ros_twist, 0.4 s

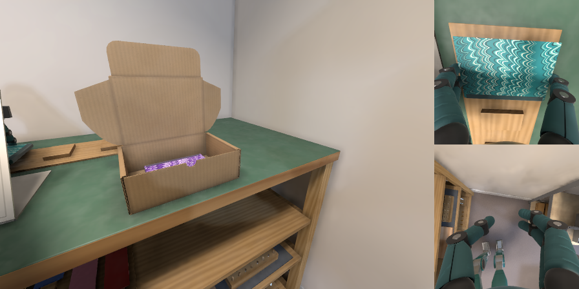R 489 -158 973, 39 -14 -91, -7 -99 13, 40, tips 0 -30 146, 12 28 146, -12 28 147. L 37 797 880, -9 2 -100, 23 97 0, 126, tips 0 80 143, 12 -81 142, -12 -81 142. Base. Head 46 20. Camera 173 67 1068, 65 67 -35, 72 -70 0

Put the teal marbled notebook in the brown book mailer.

right_twist: {linear: {x: 0.000, y: 0.000, z: 0.000}, angular: {x: 0.00, y: 0.00, z: 0.00}}
right_gripper: {position: 0.041}
right_thumb: {thumb_x: 0.000, thumb_y: 0.000, thumb_z: 0.000}
right_index: {index_x: 0.000, index_y: 0.000, index_z: 0.000}
right_middle: {middle_x: 0.000, middle_y: 0.000, middle_z: 0.000}
left_twist: {linear: {x: 0.037, y: -0.022, z: 0.129}, angular: {x: 0.00, y: 0.00, z: -0.01}}
left_gripper: {position: 0.126}
left_thumb: {thumb_x: 0.000, thumb_y: 0.000, thumb_z: 0.000}
left_index: {index_x: 0.000, index_y: 0.000, index_z: 0.000}
left_middle: {middle_x: 0.000, middle_y: 0.000, middle_z: 0.000}
cmd_vel: {linear: {x: 0.000, y: 0.000}, angular: {z: 0.000}}
head: {pan: 0.00, tilt: 0.00}
